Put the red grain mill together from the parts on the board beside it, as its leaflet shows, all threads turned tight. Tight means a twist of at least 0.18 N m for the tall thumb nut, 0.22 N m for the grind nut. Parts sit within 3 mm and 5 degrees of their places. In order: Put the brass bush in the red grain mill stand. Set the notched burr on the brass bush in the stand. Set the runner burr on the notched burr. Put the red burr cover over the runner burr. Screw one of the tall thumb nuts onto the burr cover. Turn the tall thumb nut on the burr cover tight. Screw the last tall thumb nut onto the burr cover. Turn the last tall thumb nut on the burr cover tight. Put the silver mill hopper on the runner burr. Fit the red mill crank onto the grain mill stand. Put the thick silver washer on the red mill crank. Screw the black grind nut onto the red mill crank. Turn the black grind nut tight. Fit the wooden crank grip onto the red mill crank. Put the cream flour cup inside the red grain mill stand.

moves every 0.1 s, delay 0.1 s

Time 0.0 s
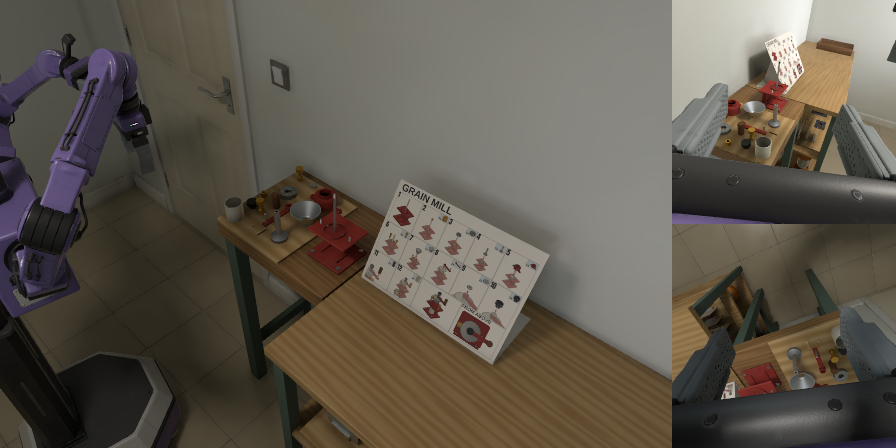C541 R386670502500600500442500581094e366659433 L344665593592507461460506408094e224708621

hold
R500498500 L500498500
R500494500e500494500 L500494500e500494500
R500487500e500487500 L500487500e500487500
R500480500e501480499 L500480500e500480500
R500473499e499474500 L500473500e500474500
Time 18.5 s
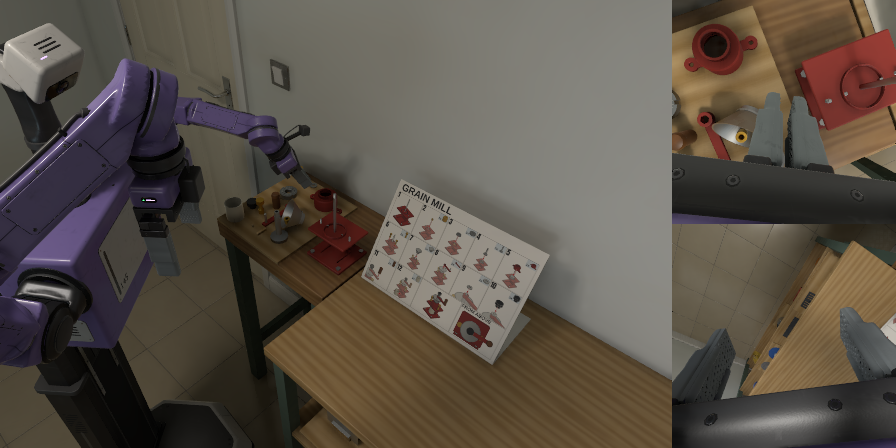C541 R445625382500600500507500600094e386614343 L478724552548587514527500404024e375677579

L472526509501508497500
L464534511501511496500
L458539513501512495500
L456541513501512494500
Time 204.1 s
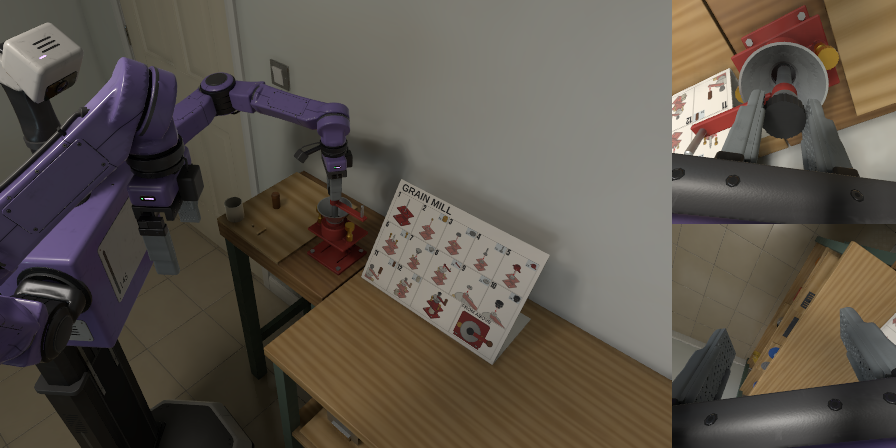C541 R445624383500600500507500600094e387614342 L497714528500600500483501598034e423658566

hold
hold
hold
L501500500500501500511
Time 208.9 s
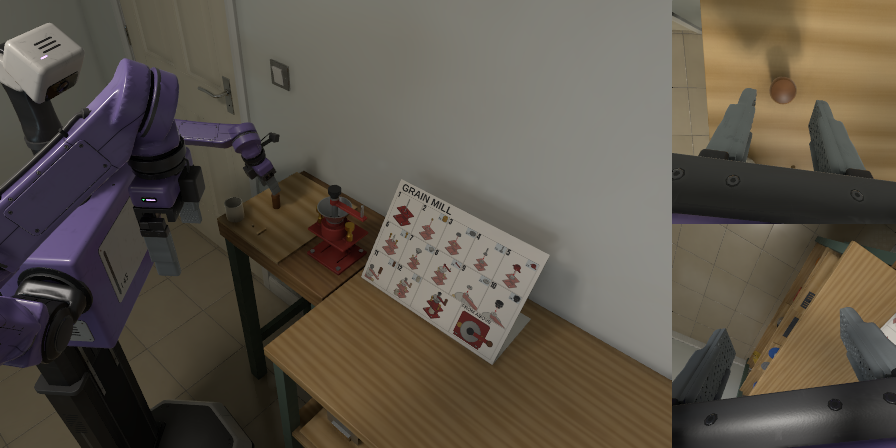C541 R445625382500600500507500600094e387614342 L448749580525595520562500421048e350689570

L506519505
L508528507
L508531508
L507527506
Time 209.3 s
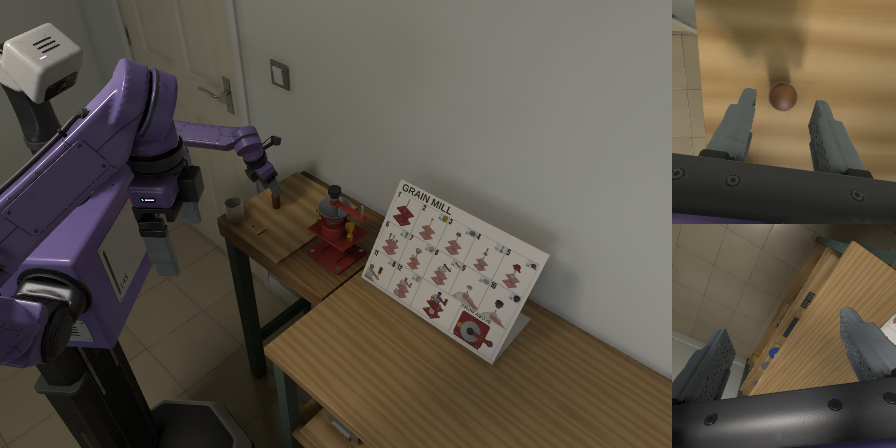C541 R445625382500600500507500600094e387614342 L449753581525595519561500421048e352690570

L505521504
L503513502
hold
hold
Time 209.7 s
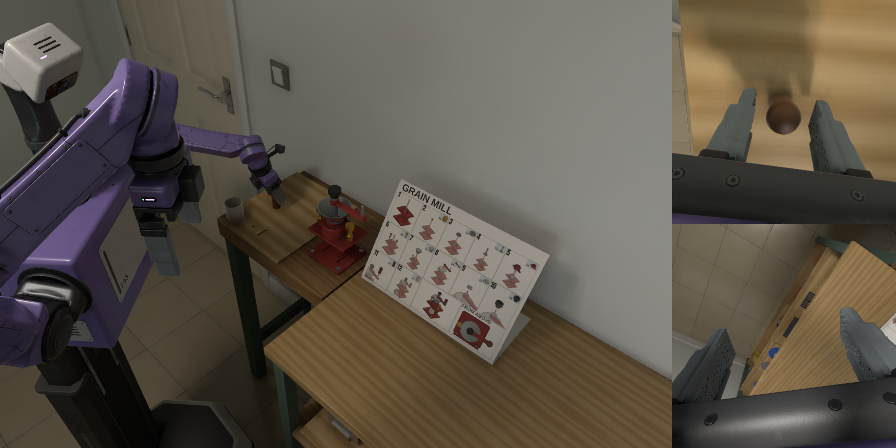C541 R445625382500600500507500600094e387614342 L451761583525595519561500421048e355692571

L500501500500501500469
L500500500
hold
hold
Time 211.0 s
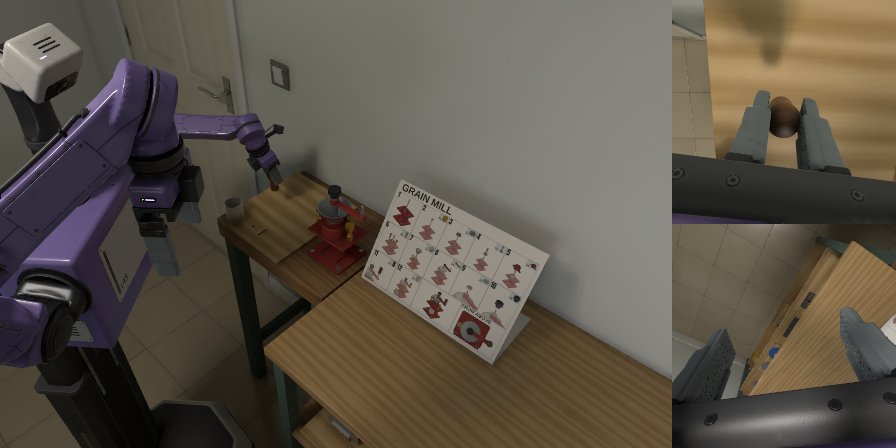C541 R445625382500600500507500600094e387614342 L451741583525595519561500420026e353688572

L510441489500503500500
L517444480500505500500
L526451470500508500500
L533460460500511500500
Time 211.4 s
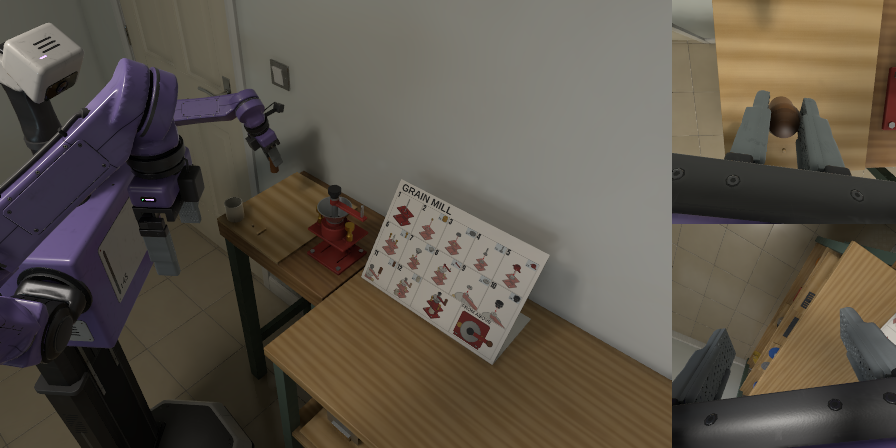C541 R445625382500600500507500600094e387614342 L454722581526595519559500419026e357684574

L539469453500513500500
L543475449500515500500
L545478447500515500500
L545480446499516500500
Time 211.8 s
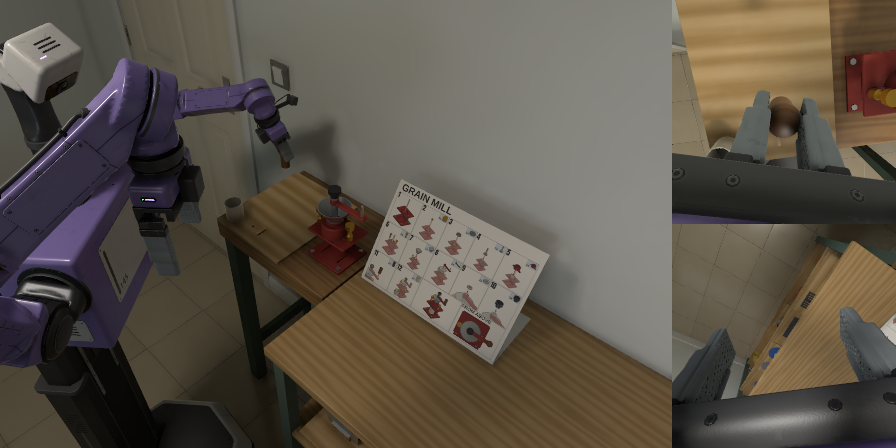C541 R445625382500600500507500600094e387614342 L465711567528595515548500412026e371680578

L545481445499516500500
L545480445499515499500
L545480445500515499500
L545481445500515499500
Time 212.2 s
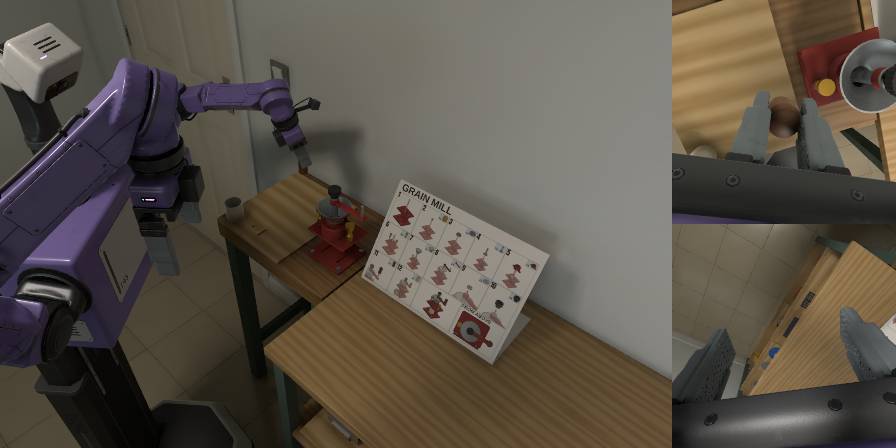C541 R445625382500600500507500600094e387614342 L479704550530595510532500405026e390673580

L545481445500516500500
L545481445500516499500
L545480445500516499500e556481475
L545482446500515499500e554483471
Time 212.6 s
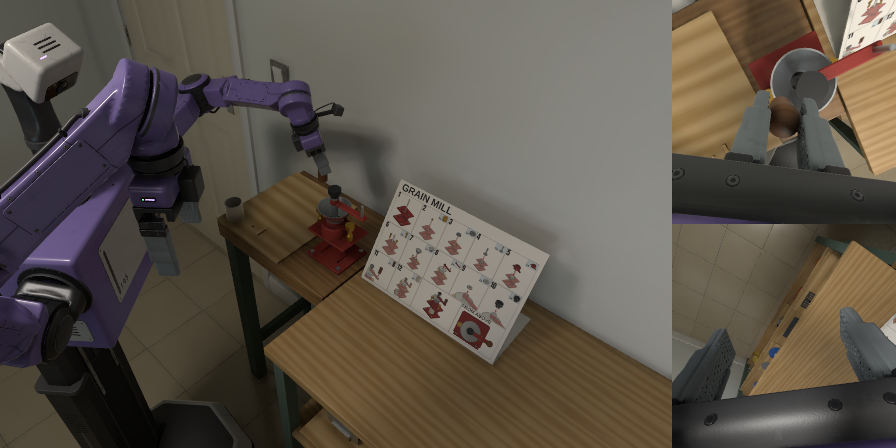C541 R445625382500600500507500600094e387614342 L495698530531595505513500401026e413663573

L543490449499514499500
L538501454499513499500
L527514467499510499500
L516523481
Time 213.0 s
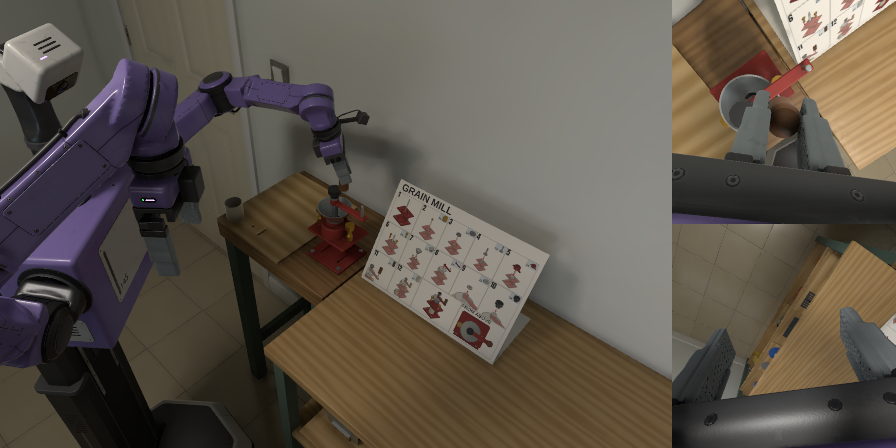C541 R445625382500600500507500600094e387614342 L507694516531595500500500400026e424660566

L507521492
hold
hold
hold
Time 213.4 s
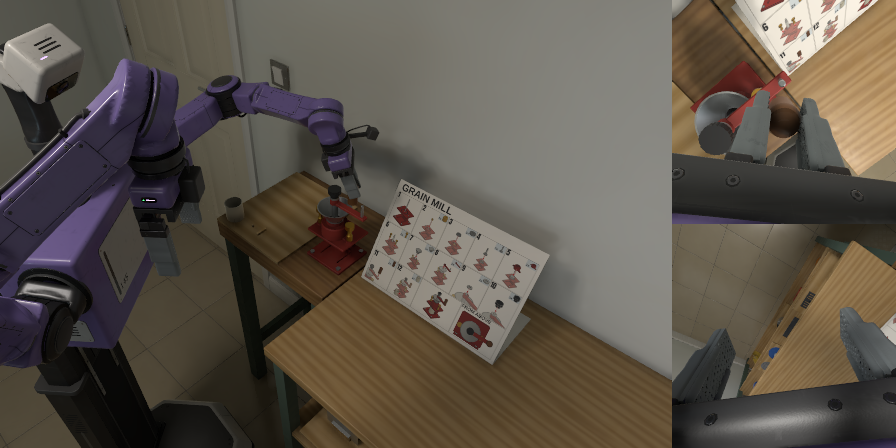C541 R446625382500600500507500600094e387614342 L511700511532595498494500400026e428661563

hold
L509500500
L516501501501500501500
L520504501
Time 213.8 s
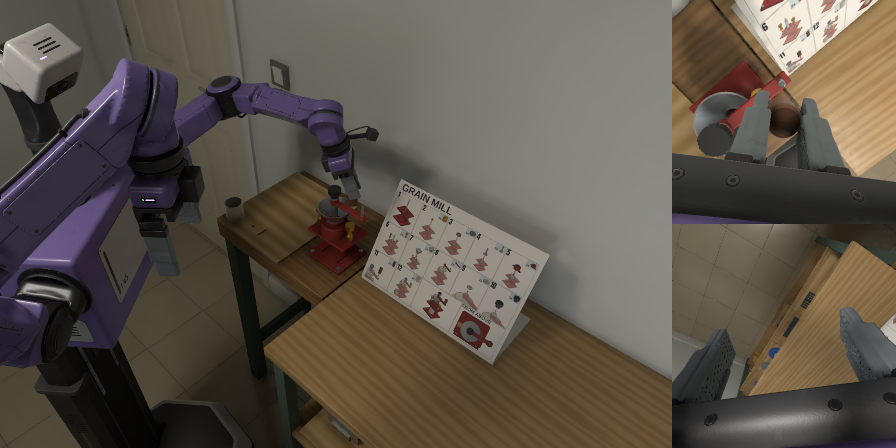C541 R445625382500600500507500600094e387614342 L512701511532595498494500400026e429661562

L517506501
L511507500
L505508500
L501510500
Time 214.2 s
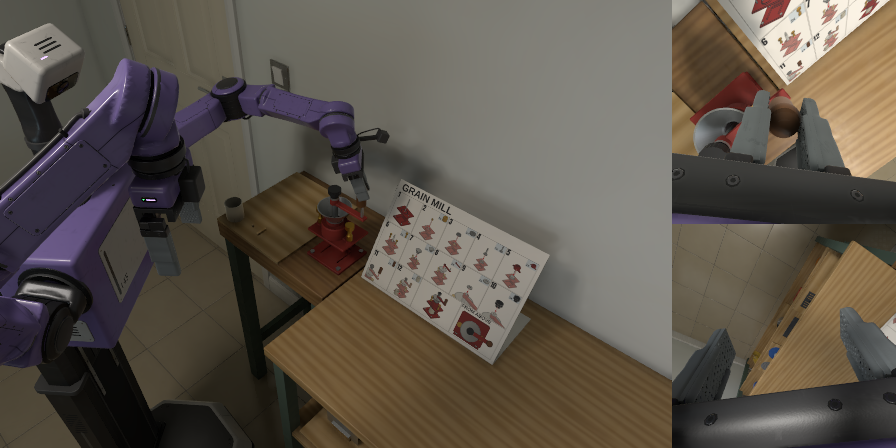C541 R446625382500600500507500600094e387614342 L517702511531595499494500400026e432661560

L500512500
L500516501
L500518500
L500519500
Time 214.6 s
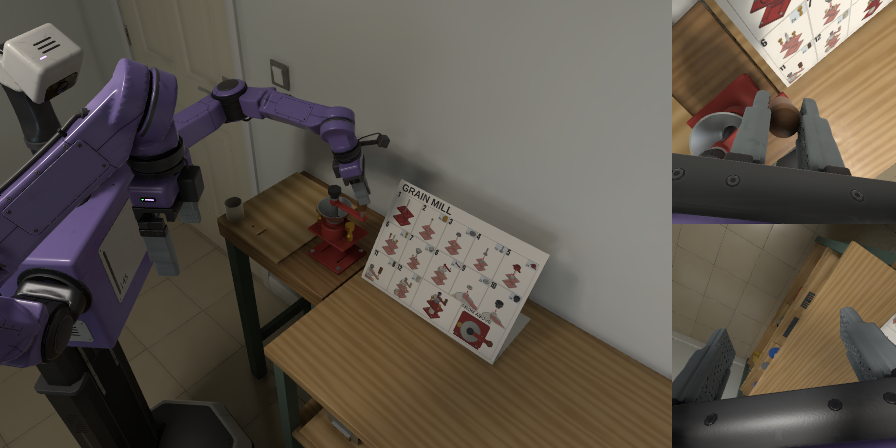C541 R445625382500600500507500600094e387614342 L517706511531595499494500400026e432662560

L500517500
L500511500
hold
hold
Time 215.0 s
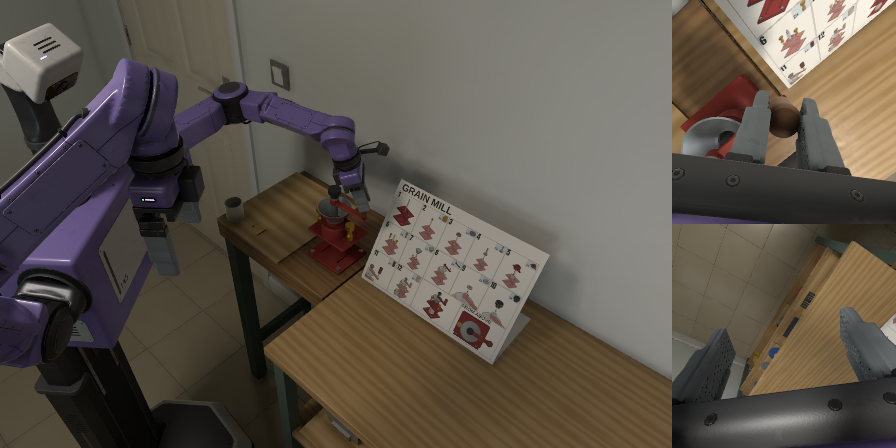C541 R445625382500600500507500600094e387614342 L517712511531595499495500400026e432665560

hold
hold
L500500500500500500510
hold
hold
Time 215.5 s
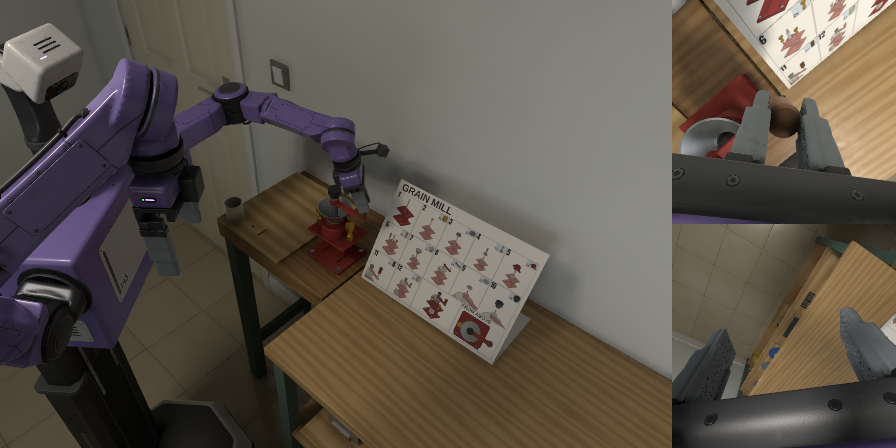C541 R445625382500600500507500600094e387614342 L517712511531595499495500400035e432665560

hold
L500492500
L500479500
L500461500
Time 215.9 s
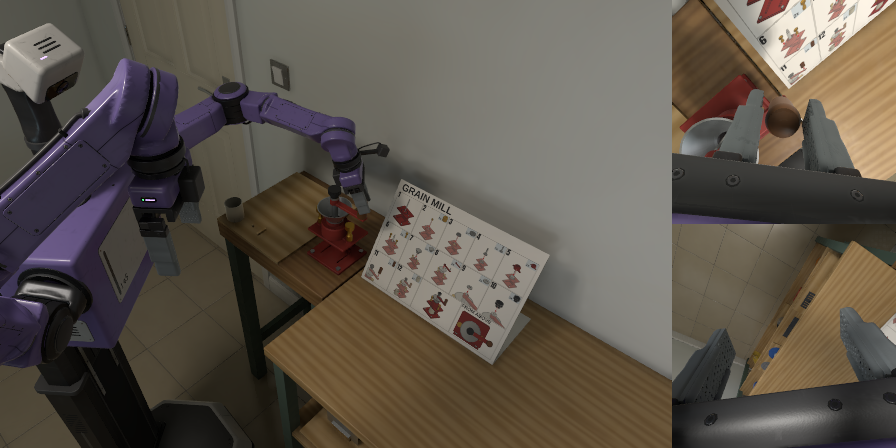C541 R445625382500600500507500600094e387614342 L517711511531595499495500400036e432665560

L500445500
L496436502501498499500
L488434505502496498500
L476450511504491495500
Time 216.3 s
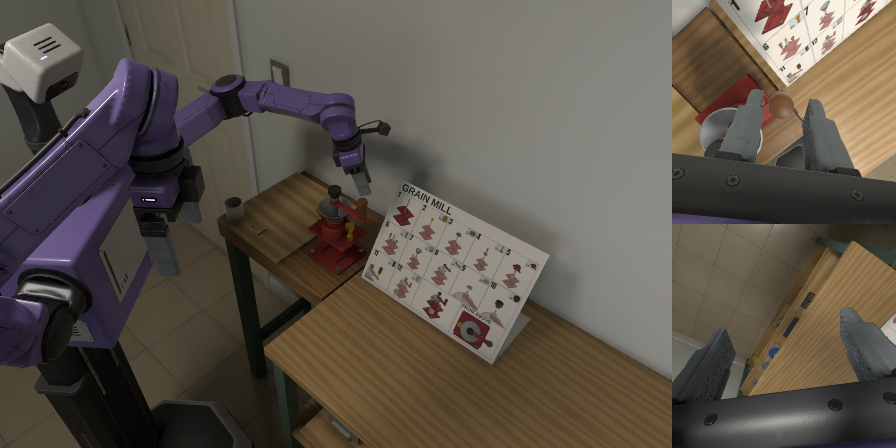C541 R446625382500600500507500600094e387614342 L517695511532595499495501400036e432659559

L464477517506486492500
L455505523508482490500e467511528
L451526526509480489500
L452537528509480488500
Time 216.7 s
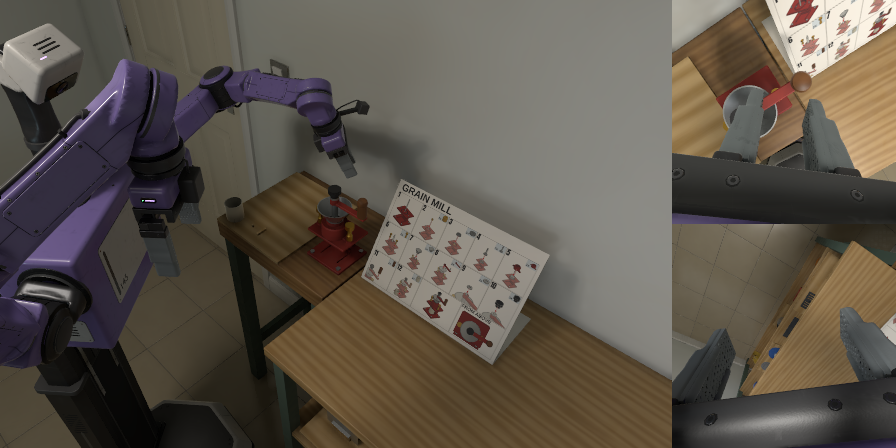C541 R445625382500600500507500600094e387614342 L504688518540591513513508401036e422657566

L456542528510480488500
L459543529510480488500
L463543530510479488500
L466542532509479488500
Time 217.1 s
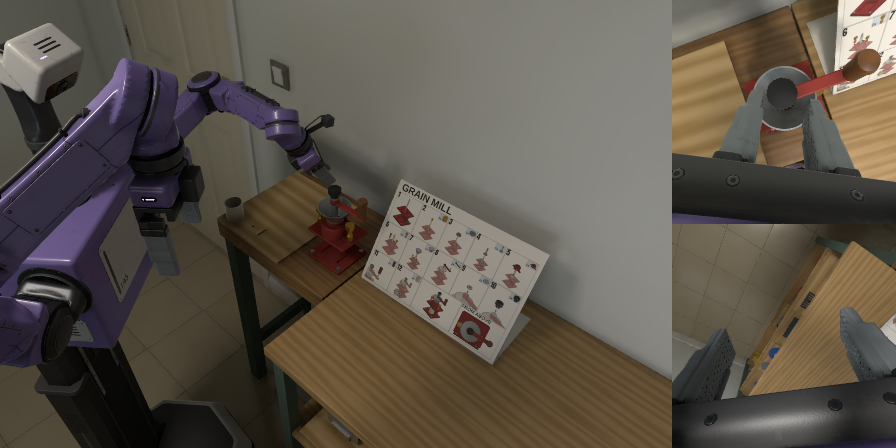C541 R445625382500600500507500600094e387614342 L492700526547583529533514407036e414662572

L469542535509479488500
L470542537509479488500
L470542539510480488500
L470541541510480488500
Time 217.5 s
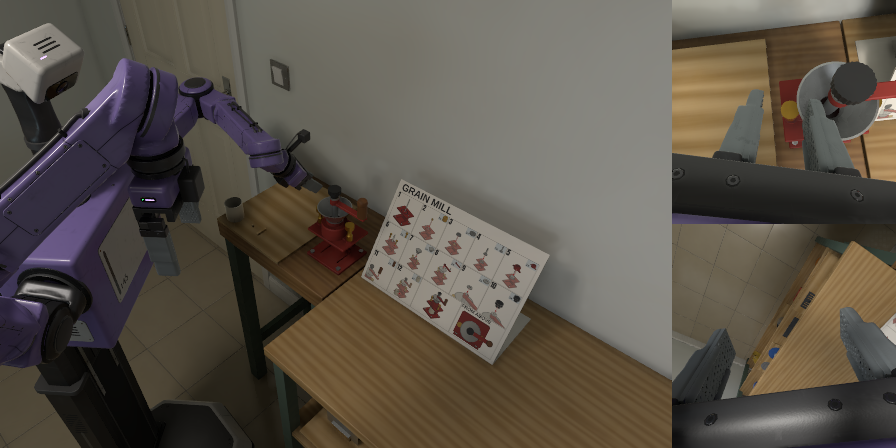C541 R445625382500600500507500600094e387614342 L483713537548573548556517419036e405669576

L469541544510480488500
L465540544509479488506
L460540542509480488500
L453539535509480489509
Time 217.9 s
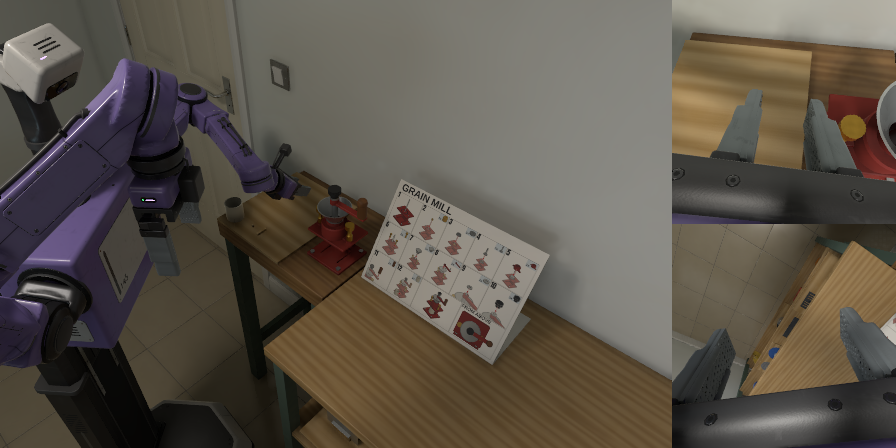C541 R445625382500600500507500600094e387614342 L473726551544561566575515435042e397674578

L445538527509481489500
L439534517509482490507
L434531508508484491500
L441525501506487492509
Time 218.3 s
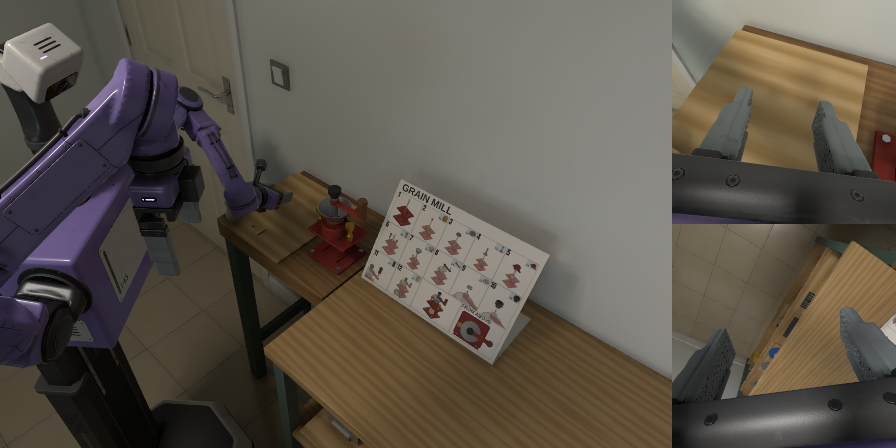C541 R445625382500600500507500600094e387614342 L455738560536549579588511453055e392677579

L455518499504491495500
L470512498503494497500
L479508499502496498500
L483509497501496498500
